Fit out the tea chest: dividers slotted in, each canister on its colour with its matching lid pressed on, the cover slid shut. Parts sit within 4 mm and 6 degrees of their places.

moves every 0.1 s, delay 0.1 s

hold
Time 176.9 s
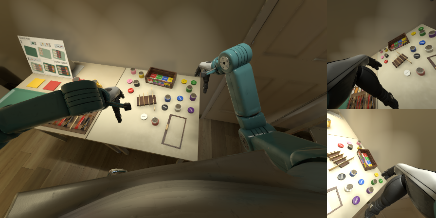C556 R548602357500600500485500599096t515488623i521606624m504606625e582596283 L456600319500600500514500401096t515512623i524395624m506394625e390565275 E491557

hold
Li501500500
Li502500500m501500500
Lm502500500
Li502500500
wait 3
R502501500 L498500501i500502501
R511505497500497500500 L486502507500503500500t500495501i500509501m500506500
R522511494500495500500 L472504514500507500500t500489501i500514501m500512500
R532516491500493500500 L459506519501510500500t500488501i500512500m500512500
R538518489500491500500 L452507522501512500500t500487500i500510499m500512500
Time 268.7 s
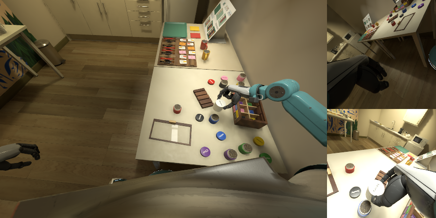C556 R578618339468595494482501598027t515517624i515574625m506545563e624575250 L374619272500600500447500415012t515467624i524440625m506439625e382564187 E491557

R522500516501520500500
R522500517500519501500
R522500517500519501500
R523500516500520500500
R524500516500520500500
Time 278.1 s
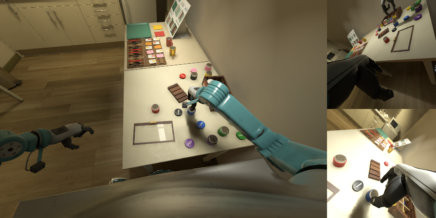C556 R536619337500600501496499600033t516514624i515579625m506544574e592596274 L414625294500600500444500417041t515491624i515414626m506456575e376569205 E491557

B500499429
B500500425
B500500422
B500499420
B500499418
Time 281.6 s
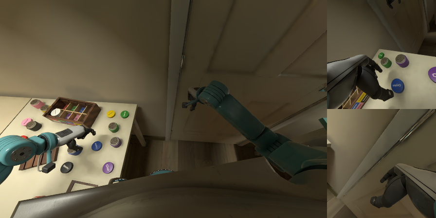C556 R536619337500600501496499600033t516514624i515579625m506544574e594596272 L414633294500600500457500410041t515491624i515414626m506456575e381576205 E491557

L501519501500490500500
L500510500500494500500
L500503500
hold
L500500500
hold
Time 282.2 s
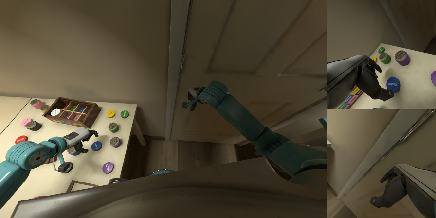C556 R536619337500600501496499600033t516514624i515579625m506544574e594596272 L414638294500600500466500406041t515491624i515414626m506456575e385581203 E491557

L500504500
L500511500
L500519500
L500525500
L499525500
L499520499
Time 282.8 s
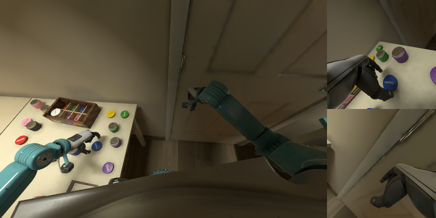C556 R536619337500600501496499600033t516514624i515579625m506544574e594596272 L414645294500600500466500406041t515491624i515414626m506456575e387584204 E491557

L500512499
L500505500
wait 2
Lt500495500i500504500
hold
Li500504500
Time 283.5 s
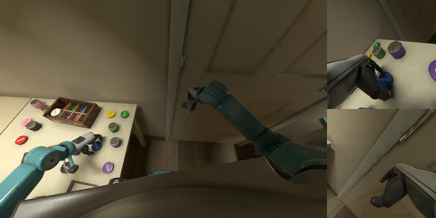C556 R536619337500600501496499600033t516514624i515579625m506544574e593596272 L414651294500600500466500406038t515490624i515416626m506456575e389586204 E491557

Lt500496500i500505500
hold
Lt500497500i500505500
Lt500496500i500505500
Li500505500
Lt500496500i500505500
Lt500496500i500506500
Lt501500500i500501500
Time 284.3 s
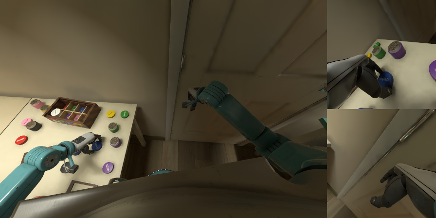C556 R536619337500600501496499600033t516514624i515579625m506544574e593596272 L414651294500600500466500406030t515485625i515423626m506456575e389586204 E491557

Lt501494499i501507499m500500499
Lt501487498i502513498m500500497
Lt501482497i502518496
L500495499t501484497m500500497
L500482499t501483497i502519496m500500497
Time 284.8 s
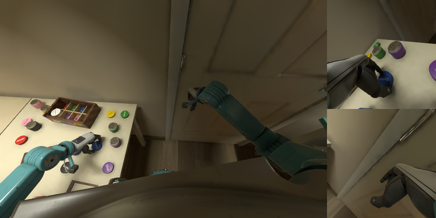C556 R536619337500600501496499600033t516514624i515579625m506544574e594596272 L414650294500600500466500406027t515483624i515425625m506456572e388585204 E491557

L499467500m500500497
L497456500500499500500i502518497m500500497
L487455497500496500500m500500497e486479494
L473462494500492500500e489478487
L461475491500488500500t501482497m500500497e494480482
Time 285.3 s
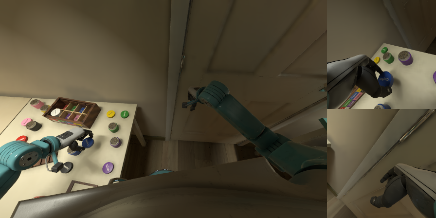C556 R536619337500600501496499600033t516514624i515579625m506544574e594596272 L408630293500600501471500404027t515483624i515425626m506456567e382576201 E491557

L453488489500486500500e500486481
L456501490500487500500m500500497
L467511493500490500500
L481513496500494500500
L492508498m500499499
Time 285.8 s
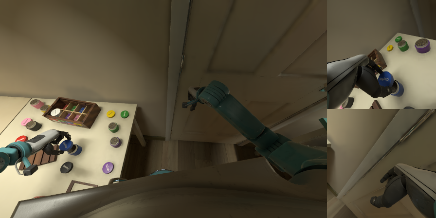C556 R536619337500600501496499600033t516514624i515579625m506544574e594596272 L390631289501600501490501400027t515483624i515425626m506456564e383573194 E491557

hold
hold
hold
L500508500500499500500
L500516500
L500520500
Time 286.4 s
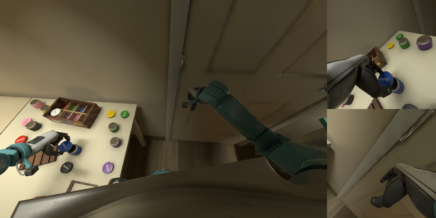C556 R536619337500600501496499600033t516514624i515579625m506544574e594596272 L389632289500600501491501400028t515483624i515425626m506455563e384574194 E491557

L499519501501500500500
L500517500
L500513500
L500507500
L500502500
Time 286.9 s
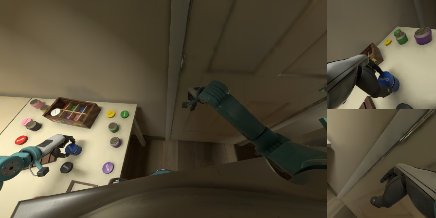C556 R536619337500600501496499600033t516514624i515579625m506544574e594596272 L389642289500600501492501400028t515483624i515425626m506455563e386577195 E491557

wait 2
Lt501491499i501509499
Lt499500500i500501500
Lt500501500i500499500
Lt500502500i500499500
Lt500502500i500498500
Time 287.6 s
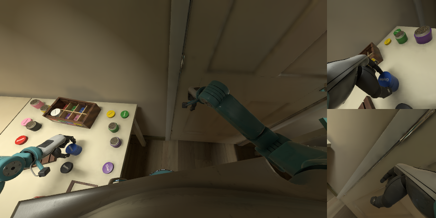C556 R536619337500600501496499600033t516514624i515579625m506544574e594596272 L389642289500600501492501400031t515485624i515423626m506455563e386577194 E491557

Lt500502500i500498500
Lt500506500i500493500m500501504
Lt500504500i500494500m500502507
Lt500502500i500496500m500502508
Lm500500506
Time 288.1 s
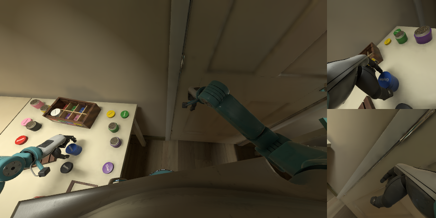C556 R536619337500600501496499600033t516514624i515579625m506544574e594596272 L389642289500600501492501400038t515490624i515417626m506457569e386577194 E491557

L500494500m500499505
L500484500
L500483495
L499491486499500501500
L499500479
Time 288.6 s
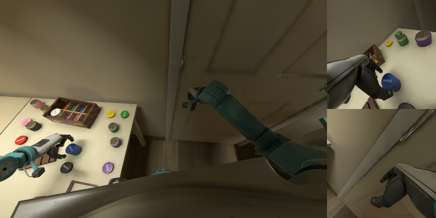C556 R536619337500600501496499600033t516514624i515579625m506544574e594596272 L389637286500600501492501400038t515489624i515417626m506456574e385574191 E491557

L500505478499500500500
L500508484499500500500
L499508492
L499508497
L499510496
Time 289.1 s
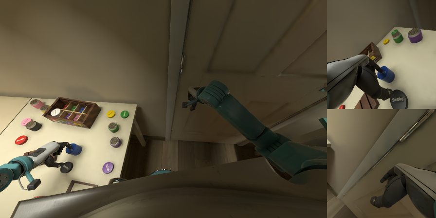C556 R536619337500600501496499600033t516514624i515579625m506544574e593596272 L389639280499600501491501400038t515489624i515416626m506456574e388573186 E491557

L499513494i500501500
L499516493
L499516493
L499516493i500503500
Li500504500
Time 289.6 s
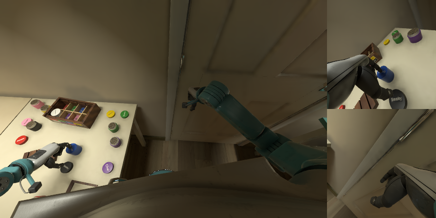C556 R536619337500600501496499600033t516514624i515579625m506544574e593596273 L389640280500600505491505400040t515489624i515414625m506456574e388572185 E491557

Li501506501
hold
L499512497i501507501
L500498509i501507501
L501485522i501508501
L501488527
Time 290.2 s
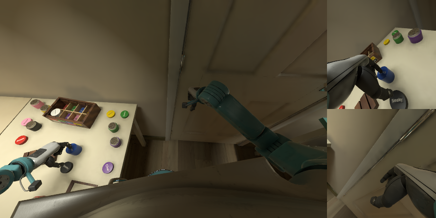C556 R536619336500600501496499600033t516514624i515579625m506544574e594596272 L390637283500600501492501400036t515489624i515420626m506456574e387573188 E491557

L501500521i500499500
L501510511i500496500
L500512504
L500512500
L500510500
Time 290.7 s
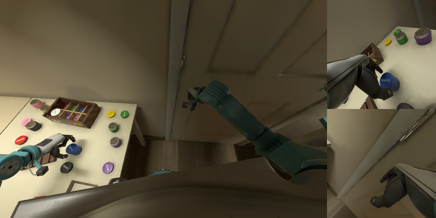C556 R536619337500600501496499600033t516514624i515579625m506544574e594596272 L390641289499600500492500400037t515489624i515418626m506456574e385577195 E491557

L500507500
hold
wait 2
Lt500495500i499504500
hold
Lt500495500
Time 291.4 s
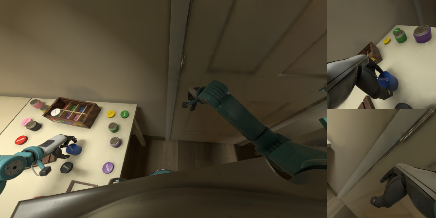C556 R536619337500600501496499600033t516514624i515579625m506544574e594596272 L390642289499600500492500400033t515486625i515420626m506456574e386577195 E491557

Lt500496500i500506500
Lt500496500i500506500
Lt500501500i500502500
Lt501496499i501505499
Lt501491499i502510498m500500497
Lt501486498i502513497
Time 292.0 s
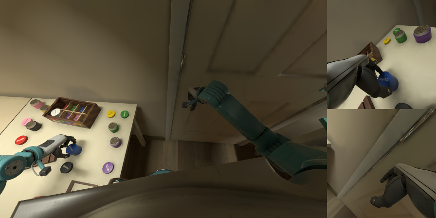C556 R536619337500600501496499600033t516514624i515579625m506544574e594596272 L390642289500600500492500400029t515484624i515424626m506456574e386577195 E491557

Li501512498m500500497
L500493500t501486498i501512498m500500497
L500481501m500500497
L499468504500498500500m500500497
L498458510500495500500
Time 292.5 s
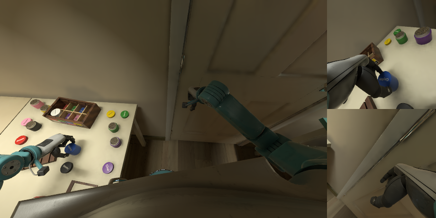C556 R536619337500600501496499600033t516514624i515579625m506544574e594596272 L390637289499600500492500400028t515483624i515425625m506456569e384575195 E491557

L496456519500492500500i501513498m500500497
L494462530500488500500
L493473537500484500500
L491483540500482500500m500500497
L491491541500482500500
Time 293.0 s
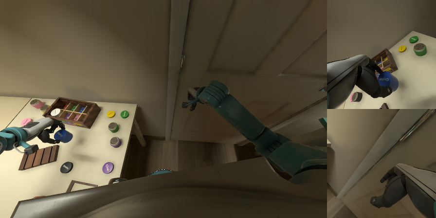C556 R536619337500600501496499600033t516514624i515579625m506544574e594596272 L387619302500600500513500401028t515483624i515425625m506456566e379576209 E491557

L491496541500482500500
L492499542501482500500m500499499
L492499542501482500500
L492499542501482500500
L492500541501482500500
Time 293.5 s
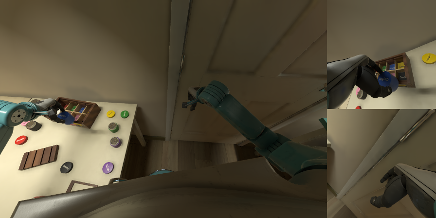C556 R536619337500600501496499600033t516514624i515579625m506544574e594596272 L383617324500600499544499410028t515483624i515425625m506455563e384584234 E491557

L492500541501482501500
L492500541500482501500
L493504536500485501500
L495511527501489501500
L497512516501494500500
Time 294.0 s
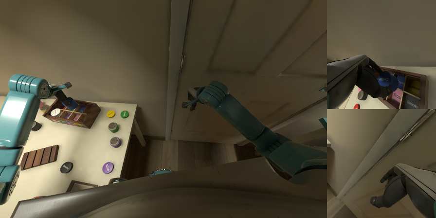C556 R536619336500600501496499600033t516514624i515579625m506544574e593596272 L379619344500600499569499428028t515483624i515425625m506455563e394586256 E491557

L499507506
L500502501
hold
hold
L499511498500499500500
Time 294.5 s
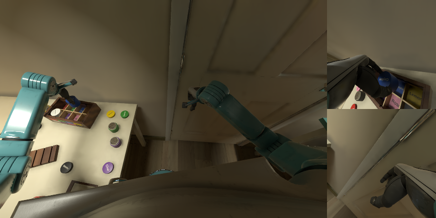C556 R536619337500600501496499600033t516514624i515579625m506544574e594596272 L378621347500600500571500430028t515483624i515425625m506455563e395586257 E491557

L498521497500499499500
L499525498
L500524500
L500525501
L500527501
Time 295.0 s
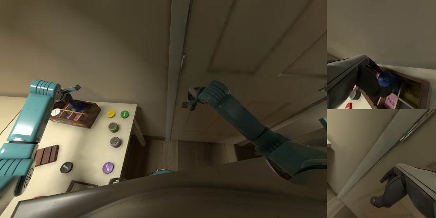C556 R536619337500600501496499600033t516514624i515579625m506544574e594596272 L378632346501600500572499431028t515483624i515425625m506455563e398589256 E491557

L500523500
L500517500
L500509500
hold
hold
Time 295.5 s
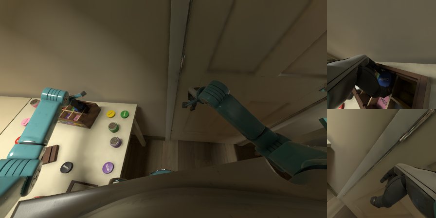C556 R536619337500600501496499600033t516514624i515579625m506544574e593596272 L378640347501600500572500431028t516483624i515425625m506455563e399591256 E491557

Lt501490499i501509499
Lt500497500i500503500
Lt500501500i500499500
Lt500501500i500498500
Lt500501500i500497500
Lt500502500i500496500
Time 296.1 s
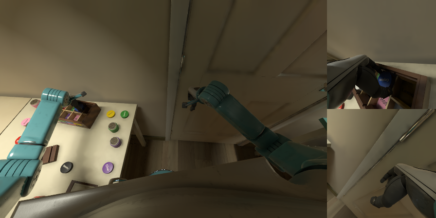C556 R536619337500600501496499600033t516514624i515579625m506544574e593596272 L378640347501600500572500431031t515486624i515425625m506455563e399591256 E491557

Lt500503500i500495500
Li500494501
Li500494501
Lt500502500i500493501
L500500500t500499500i500492500
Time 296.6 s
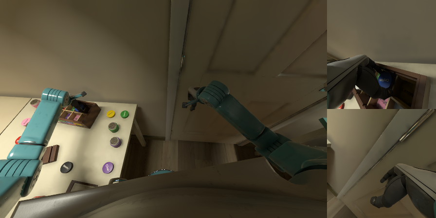C556 R536619337500600501496499600033t516514624i515579625m506544574e593596272 L378640347501600500572500431034t515489624i515424625m506455563e399591256 E491557

L500487500
L500472500i500493500
L507469500500503500500i500499500m500501504
L517477499500507500500t500499500i500502500m500501506
L531489498499512500500i500503500m500500506
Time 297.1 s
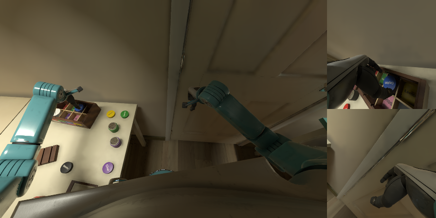C556 R536619337500600501496499600033t516514624i515579625m506544574e594596272 L381629346501600500569500427036t515487624i515417625m506456566e397589255 E491557

L541496497499516500500m500500506
L547500497500518500500m500500506e502505492
L548501497500519500500i500501500
L547501497500519500500
L547501497500519499500
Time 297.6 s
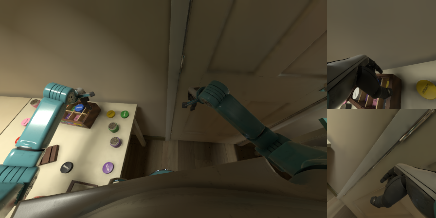C556 R536619337500600501496499600033t516514624i515579625m506544574e594596272 L404629345500600500543500410034t515487624i515420625m506456574e399592252 E491557

L547500497500519499500
L547500497500518500500
L547500497500518500500
L547501497500519500500
L546506498500519500500
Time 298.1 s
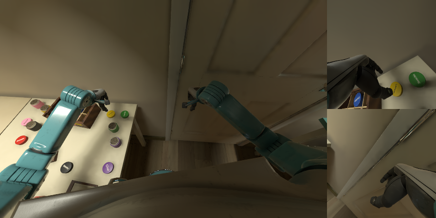C556 R536619337500600501496499600033t516514624i515579625m506544574e594596272 L429629343500600500510500401034t515487624i515420625m506456574e403595253 E491557

L543514498500517500500
L531522498500512499500
L517527498500506499500
L506519499
L501508500500501500500
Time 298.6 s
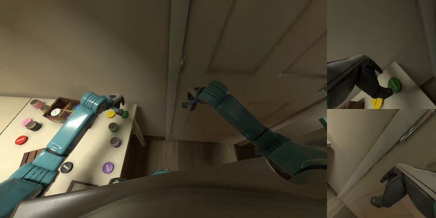C556 R536619337500600501496499600033t516514624i515579625m506544574e594596272 L443638342500600500492500400034t515487624i515420625m506456574e408598253 E491557

hold
hold
hold
L500513500t500505500i500495500
L499526499
L500531499
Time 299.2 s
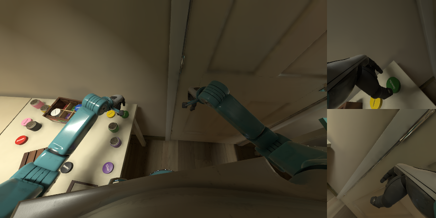C556 R536619337500600501496499600033t516514624i515579625m506544574e594596272 L443642342500600500491500400037t515489625i515417625m506456574e409598252 E491557

L500526499
L500516499
hold
hold
Lt500497500i500503500
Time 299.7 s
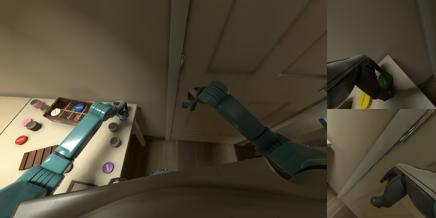C556 R536619337500600501496499600033t516514624i515579625m506544574e594596272 L443651341500600500491500400041t515492624i515415625m506456574e410600251 E491557

Lt500495500i500505500
hold
Lt500496500i500505500
Lt500496500i500505500
Li500505500
Lt500497500i500505500
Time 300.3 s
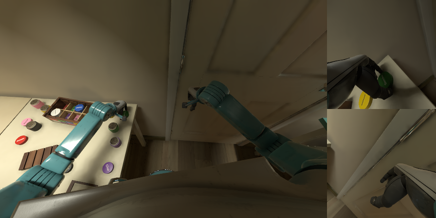C556 R536619337500600501496499600033t516514624i515579625m506544574e594596272 L443651341500600500491500400033t515486624i515421625m506456574e410600251 E491557

Lt500496500i500505500
Lt500496500i500505500
Lt500497500i501503500
Lt500491499i501510499m500500498
L500501500t501485497i502516497m500500497
L500499500t501483497i502517496m500500497
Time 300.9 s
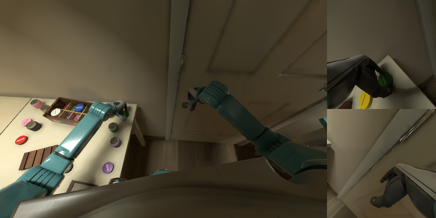C556 R536619337500600501496499600033t516514624i515579625m506544574e594596272 L443651341500600500491500400028t515483624i515424626m506456572e410600251 E491557

L500488500t501482497i502519496m500500497e494496502
L500474500m500500497
L499460499m500500497
L497454494500502499500m500500497
L491457482500506500500
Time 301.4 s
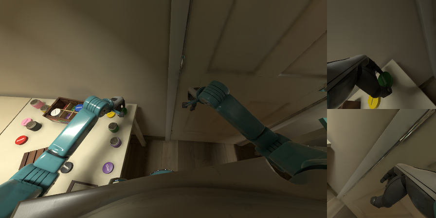C556 R536619337500600501496499600033t516514624i515579625m506544574e593596272 L442636340500600500491501400028t515483624i515425625m506456568e406597252 E491557

L486468469500510500500m500500497
L482483458500514500500
L481495455499515500500m500500497
L484506463499512500500
L489513476500508500500
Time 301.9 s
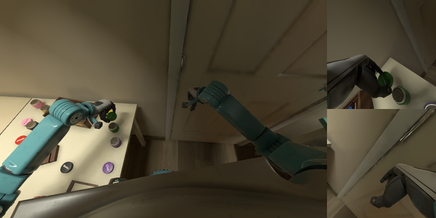C556 R536619337500600501496499600033t516514624i515579625m506544574e594596272 L434628322500600501470501405028t515483624i515425625m506456564e389589237 E491557

L495511488m500499499
L498505496499502499500
hold
hold
hold
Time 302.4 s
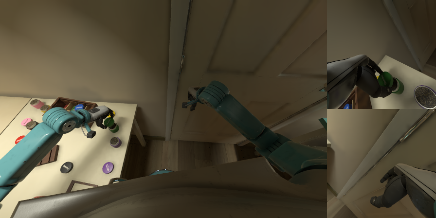C556 R536619337500600501496499600033t516514624i515579625m506544574e594596272 L432631319500600500466500406028t515483624i515425625m506455563e387587233 E491557

L500508500500500501500
L500516500501500502500
L500521500
L500521500501500501500
L500517500
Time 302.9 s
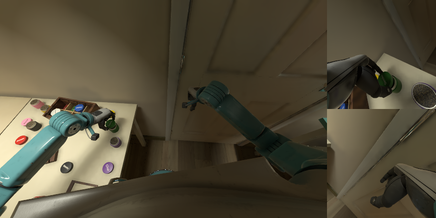C556 R536619337500600501496499600033t516514624i515579625m506544574e594596272 L432639319498600501466501406028t515483624i515425625m506455563e389590232 E491557

L500513500
L500507500
hold
hold
Lt501486498i501513498
Lt500495500i500505500
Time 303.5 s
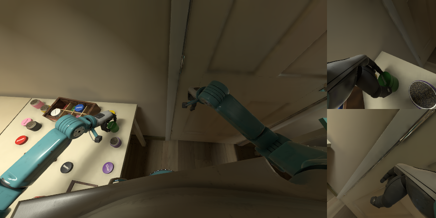C556 R536619337500600501496499600033t516514624i515579625m506544574e594596272 L432642319498600502466501406028t515483624i515425625m506455563e390591232 E491557

Lt500501500i500499500
Lt500501500
Lt500502500i500498500
Lt500502500i500498500
Lt500505500i500494500m500500502
Lm500501505
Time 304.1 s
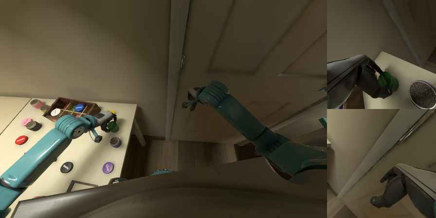C556 R536619337500600501496499600033t516514624i515579625m506544574e594596272 L432642319498600502466501406033t515486625i514422625m506455563e390591232 E491557

Lt500503500m500502507
Lm500501508
L500498500m500500506
L500490500
L499482498m500500502
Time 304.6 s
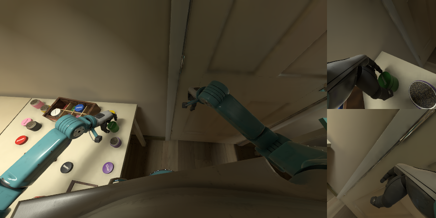C556 R536619337500600501496499600033t516514624i515579625m506544574e594596272 L432641319498600502466501406038t515490625i514417625m506457573e390590232 E491557

L496486491i501500500
L494495483499500499500t500499500
L493504479
L494507481499500499500
L496508489
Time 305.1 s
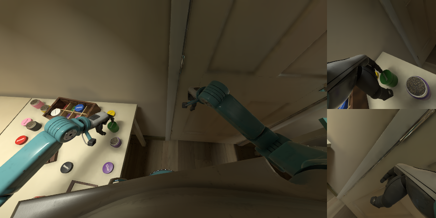C556 R536619337500600501496499600033t516514624i515579625m506544574e594596272 L430638312499600501466501406038t515489625i515417625m506457574e385586226 E491557

L498508495
L499508497
L498511496
L498514495
L497517494i500501501
